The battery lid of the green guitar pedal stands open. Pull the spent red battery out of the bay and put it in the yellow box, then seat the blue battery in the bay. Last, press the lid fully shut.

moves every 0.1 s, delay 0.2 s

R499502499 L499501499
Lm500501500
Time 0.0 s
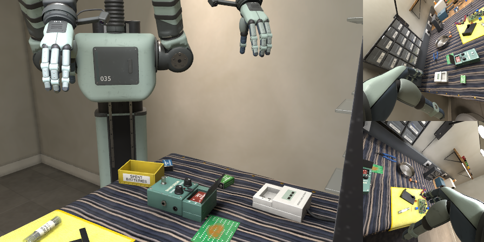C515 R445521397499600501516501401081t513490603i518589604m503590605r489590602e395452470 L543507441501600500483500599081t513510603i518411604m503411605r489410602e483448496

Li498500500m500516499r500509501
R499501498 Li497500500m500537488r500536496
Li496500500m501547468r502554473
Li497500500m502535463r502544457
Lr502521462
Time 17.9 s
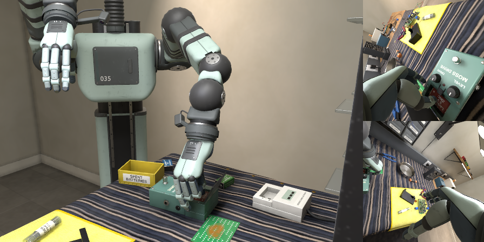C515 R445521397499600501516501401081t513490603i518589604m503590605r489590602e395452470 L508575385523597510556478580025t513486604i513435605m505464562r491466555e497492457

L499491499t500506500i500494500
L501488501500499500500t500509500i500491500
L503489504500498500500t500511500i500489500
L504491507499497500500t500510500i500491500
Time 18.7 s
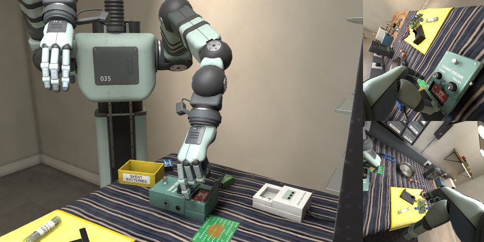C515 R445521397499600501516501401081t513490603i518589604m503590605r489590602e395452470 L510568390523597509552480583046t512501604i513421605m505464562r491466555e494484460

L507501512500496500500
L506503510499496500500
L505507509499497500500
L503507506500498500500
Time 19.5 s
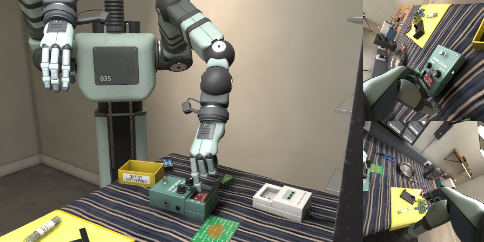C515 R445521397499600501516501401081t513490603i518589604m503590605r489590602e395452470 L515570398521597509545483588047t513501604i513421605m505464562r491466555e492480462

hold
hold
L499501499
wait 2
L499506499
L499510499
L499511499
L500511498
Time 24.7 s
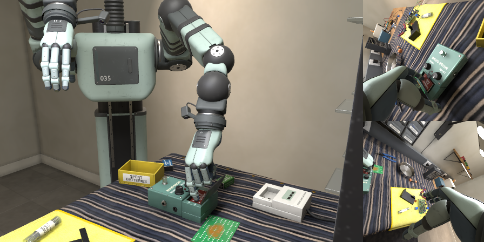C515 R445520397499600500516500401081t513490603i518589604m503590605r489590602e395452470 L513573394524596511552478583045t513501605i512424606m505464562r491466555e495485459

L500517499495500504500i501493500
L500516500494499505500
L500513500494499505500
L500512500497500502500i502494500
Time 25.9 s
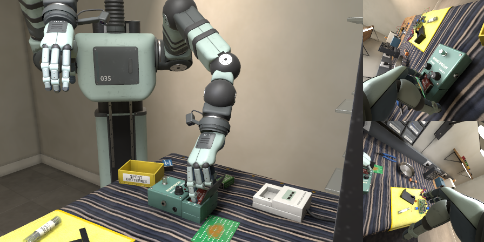C515 R445521396499600501516501401081t513490603i518589604m503590605r489590602e395452470 L513573393516599498553493585048t513501605i513418605m505464562r491466555e497483461

L491502488506500496500i499504500
L491509487506500496500i499505501
L494508490504500498500
hold
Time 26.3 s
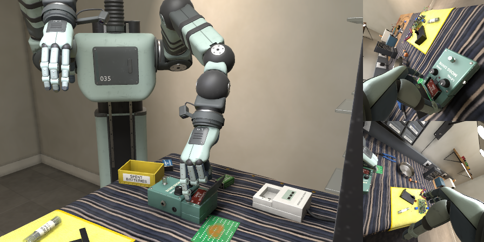C515 R445521397499600500516501401081t513490603i518589604m503590605r489590602e394452470 L509571388521598506553484583047t513501605i513419605m505464562r491466555e495486459

hold
hold
L499501499
hold
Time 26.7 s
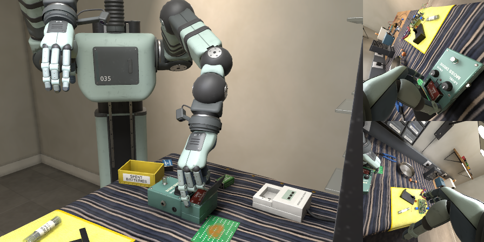C515 R445521397499600501516501401081t513490603i518589604m503590605r489590602e395452470 L509572388521598507552483583046t513501605i513420606m505464562r491466555e495487459

L499503498t500498500i500502500
L499505497501501499500
L499506497501502499500t500492501i500508501m500500499r500500499
L499508497t500499500i500501500m500500501r500500501
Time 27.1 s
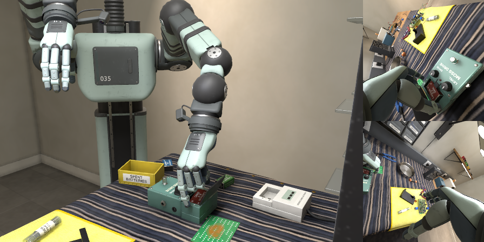C515 R445521397499600501516501401081t513490603i518589604m503590605r489590602e395452470 L509572387522597508553482583044t513500605i513422606m505464562r491466555e495488458

L499508498t500497500i500503500m500499500r501500500
L499507499t500491500i500509500m500500498r500500499
L499505499t501482499i501518499r500500497
Lt501483499i502518499m500500497
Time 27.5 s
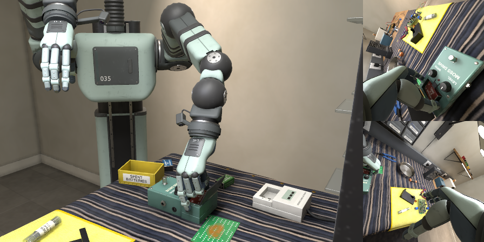C515 R445521397499600501516501401081t513490603i518589604m503590605r489590602e395452470 L509575387522597507554482582037t513495605i512426606m505463562r492466555e496490458

Lt500505499i500495499m500500502r500500502
Lt500507499i500494499
Lt500508499i500494499
hold
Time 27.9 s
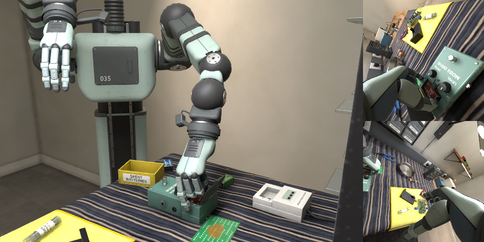C515 R445521397499600501516501401081t513490603i518589604m503590605r489590602e395452470 L509575387522597508554481582040t512496605i512425605m505464562r492466555e496490458

Lt500496500i500504500
Lt500490500i500509500
Lt500487500i500512500
Lt501488500i500501500
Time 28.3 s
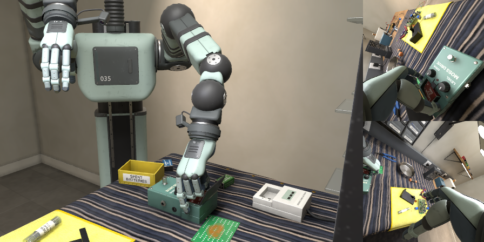C515 R445521397499600501516501401081t513490603i518589604m503590605r489590602e395452470 L509575387522597508554481582040t512497604i512426605m505463562r492466556e496490458

Lt501499500i500503500
Lt501492500i501510500m500500499r500500499
Lt502485499i502519499m500500497r500500497
Lt502479498i502523497
L500503499m500500497
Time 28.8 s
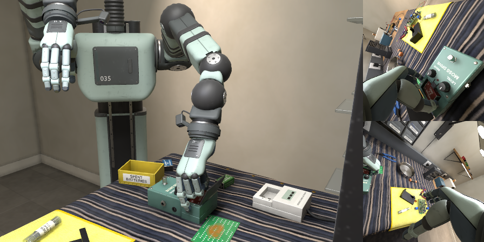C515 R445521397499600501516501401081t513490603i518589604m503590605r489590602e395452470 L509575387522597508554481582036t512494604i512427605m505463562r492466555e496490458

Lt502479498i502522497m500500497r500500498
Lr500500498
Lm500500497r500500498
hold
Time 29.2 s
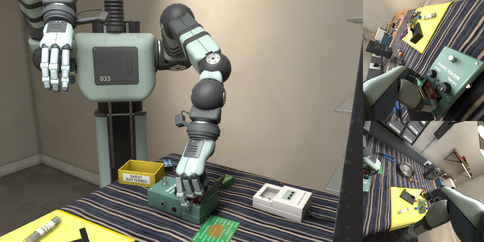C515 R445521397499600501516501401081t513490603i518589604m503590605r489590602e395452470 L509575387522597508554481582034t512492604i513429605m505463558r492466552e496490458

L500503499501500500500m500500498r500500498
L500502498503500498500m500500498
L499501497506500497500
L499501497507500496500m500499498r500499498
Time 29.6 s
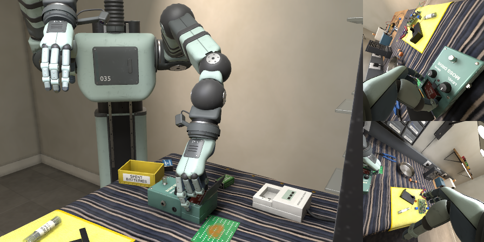C515 R445521397499600501516501401081t513490603i518589604m503590605r489590602e395452470 L509575387523597509554480582034t512492605i513429605m505463555r492466550e496490457

L499502496507500495500t501480497
L498501496507501495500
L497502496507501495500t501480497r500499499
L498502496508500495500
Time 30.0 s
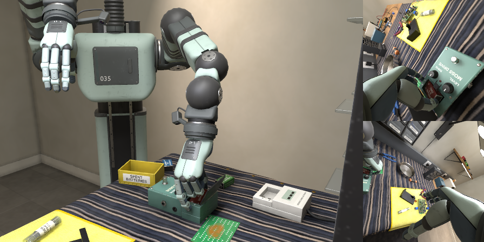C515 R445521397499600501516501401081t513490603i518589604m503590605r489590602e395452470 L508574386529594519552468579032t513491605i513430605m505462553r492465548e496494456

L498503495508500495500r500499499
L498503495507500496500
Li501518497
Li501517497
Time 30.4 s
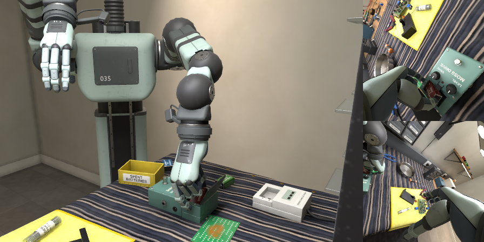C515 R445521397499600501516501401081t513490603i518589604m503590605r489590602e395452470 L508573385536589529549455575029t512489604i513433605m505462553r492464547e498502455

hold
L499501497t503481497
hold
hold
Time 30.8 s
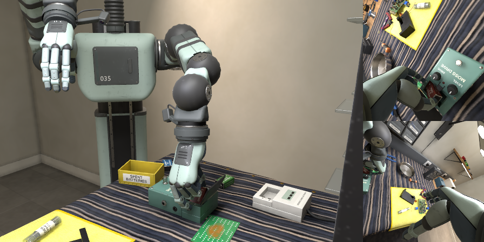C515 R445521397499600501516501401081t513490603i518589604m503590605r489590602e395452470 L508573385537588531548454574029t511489604i513434605m505462553r492464547e499503455

hold
hold
L500504498
hold
hold
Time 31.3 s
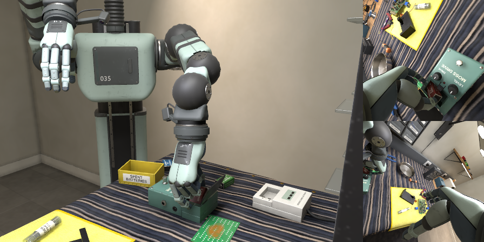C515 R445521397499600501516501401081t513490603i518589604m503590605r489590602e395452470 L508573385537588531548454574028t512489604i513435605m505462553r492464547e499502455

hold
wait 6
L499504496t502487499i501511499
L498504494500499500500t500496500i500503500
L497503493t500499500i500499500
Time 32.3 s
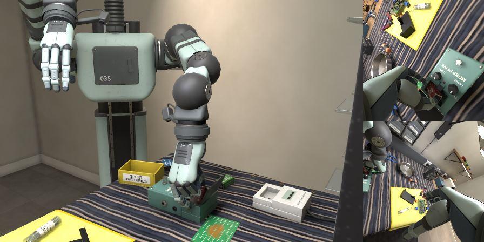C515 R445521397499600501516501401081t513490603i518589604m503590605r489590602e395452470 L508573385537588531548454574028t512489604i513435605m505462553r492464547e499503455

L496502491499500501500t500498500
L495500491496500503500
L494499491493500505500
L494497491492500505500i500501500
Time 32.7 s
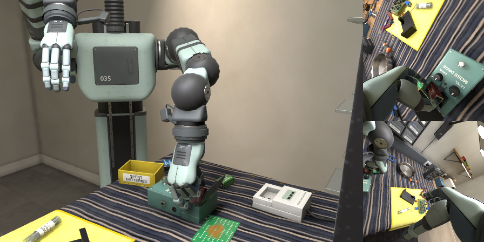C515 R445521397499600501516501401081t513490603i518589604m503590605r489590602e395452470 L507573383536588530548455575032t512493604i513434605m505462553r492464547e499504454

L495497491492500505500t501495500
L496498492492500505500t501494500
L496499493491500505500
L497500495494500504500t501493499
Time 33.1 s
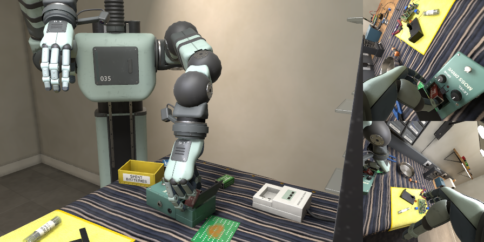C515 R445521397499600501516501401081t513490603i518589604m503590605r489590602e395452470 L504571380529594519551468580031t512492604i513435605m505462553r492464547e498499455

hold
Lt501493499
hold
L499503497t501494500
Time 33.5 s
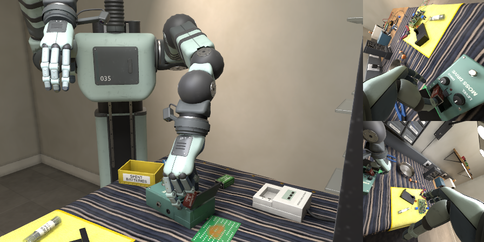C515 R445521397499600501516501401081t513490603i518589604m503590605r489590602e395452470 L504570379525596513552476582028t512489604i513435605m505462553r492464547e498496456

Lt501495500
hold
hold
hold
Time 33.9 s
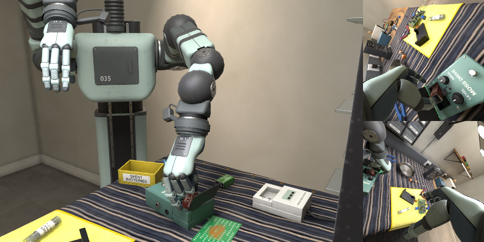C515 R445521397499600501516501401081t513490603i518589604m503590605r489590602e395452470 L504570379525596513552476582027t512488604i513435605m505462553r492464547e498497456

Lt501497500
hold
hold
hold
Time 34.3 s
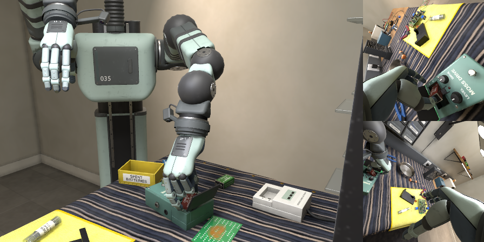C515 R445521397499600501516501401081t513490603i518589604m503590605r489590602e395452470 L504570379525596513552476582026t512487604i513435605m505462553r492464547e498497456

Lt501498501
hold
Lt501499500
hold
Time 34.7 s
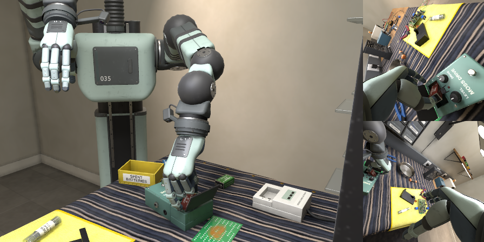C515 R445521397499600501516501401081t513490603i518589604m503590605r489590602e395452470 L504571379525596513552476582026t512487604i513435605m505462553r492464547e498497456

Lt501500500i500499500
L497503497502503499500t501505500i500495500
L495505496504507498500t501507500i500493500m500501503r500501502
L495506496505509496500t501507500m500501506r500501504
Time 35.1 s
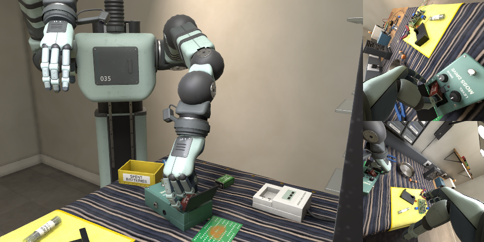C515 R445521397499600501516501401081t513490603i518589604m503590605r489590602e395452470 L503571379525596513553475581027t512488604i513435605m505462553r492464547e498498455

L495506496506510494500t501505500m500501506r500500505
L495506496507511493500m500500505r500501505
L497506497508510492500t500501500m500500504r500501504
L498505497507509492500t500499500r500501503
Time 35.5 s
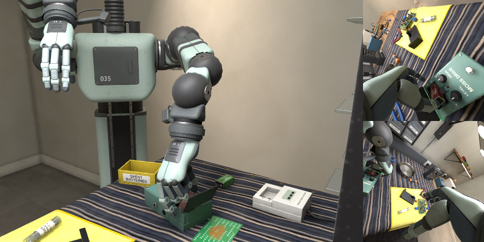C515 R445521397499600501516501401081t513490603i518589604m503590605r489590602e395452470 L502572378534593517562465571038t513496604i513428605m505464559r492465551e501510454

L498505497506507493500t500498500r500501502
L498504498504504496500t500497500
Lt499497500r500500501
hold
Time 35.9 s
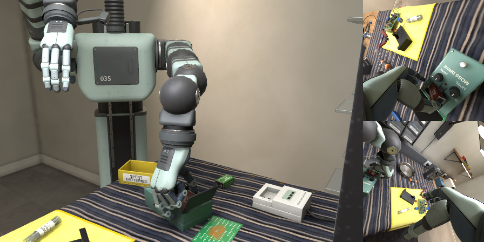C515 R445521397499600501516501401081t513490603i518589604m503590605r489590602e395452470 L501574379544587521565452559038t513496604i513428605m505464562r492466555e497519454

Lt500497500
hold
hold
L500502495497502502500t500502500i500496500e512486500
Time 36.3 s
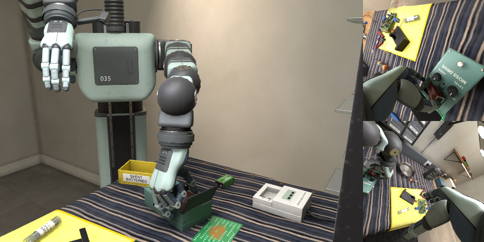C515 R445521397499600501516501401081t513490603i518589604m503590605r489590602e395452470 L501574379545587522565452558036t512495604i513428605m505464562r492466555e497519454

L501504498494503506500t500505500i500494500e517471501
L502505503494502510500e514465502
L503504504493501512500t500503501e509467503
L504502502492500511500
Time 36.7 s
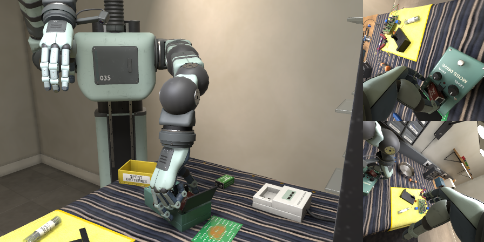C515 R445521397499600501516501401081t513490603i518589604m503590605r489590602e395452470 L501575379541590515569459559042t512498604i513424605m505464562r492466555e501510454

L505503503492500511500t500499500
L504503502493500509500
hold
L500502498499500501500
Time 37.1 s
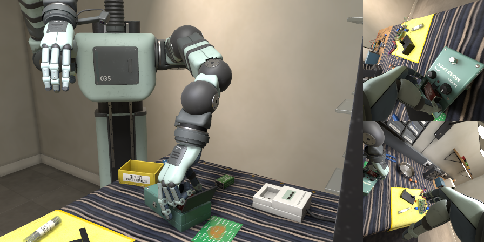C515 R445521397499600501516501401081t513490603i518589604m503590605r489590602e394452470 L503576381525597504575478562044t513499605i513422605m505464562r492466555e503501455

L499502498
hold
hold
L499502497500501500500t500497500i500503500
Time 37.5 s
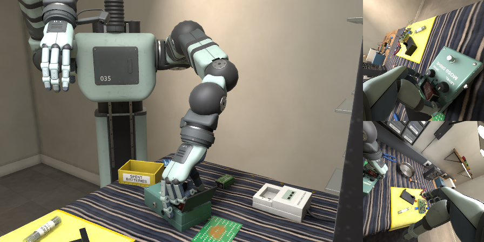C515 R445521397499600501516501401081t513490603i518589604m503590605r489590602e395452470 L503576381523597501575481563044t512499604i513422605m505464562r492466555e502500455

L499502496500502500500t500493500i500507500
L499502496t500490500i500510500
Lt500488500i499500500
Lt501489500i500498500
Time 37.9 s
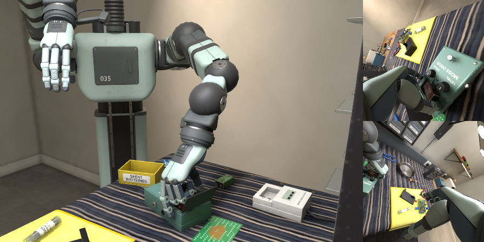C515 R445521397499600501516501401081t513490603i518589604m503590605r489590602e395452470 L503575381523597501576481562039t512496604i513426605m505464562r492466555e503502455

Lt501494500i501508500r500500499
L500503500501497499500t501488500i501518499m500500498r500500498
L502503502502494499500t502482499i502525497m500500497r500500497
L505502505502491498500
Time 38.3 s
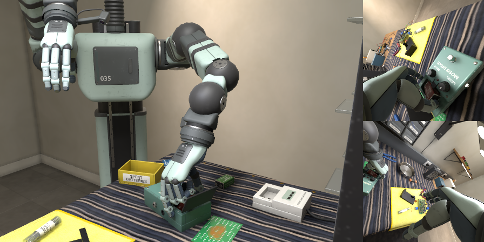C515 R445521397499600501516501401081t513490603i518589604m503590605r489590602e395452470 L503575381524597502575480563036t512493604i513427605m505464562r492466555e503501455

L507502507503489497500t502479498i502522497m500500497r500500498
L507502508504488496500t502479497m500500497r500500498
L507502508504487497500r500500498
L507502507504488497500m500500497r500500498
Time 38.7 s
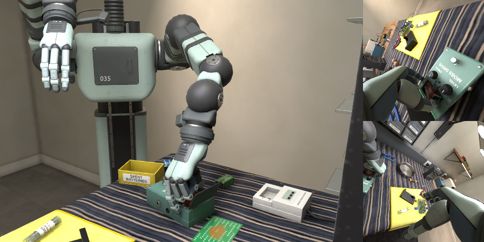C515 R445521397499600501516501401081t513490603i518589604m503590605r489590602e395452470 L506575384527596510564475573033t511493605i513430605m505463558r492466552e498495456

L505503506504490497500r500500498
L503503504503494498500m500500498r500499498
Lt503482498m500499498r500499498
hold
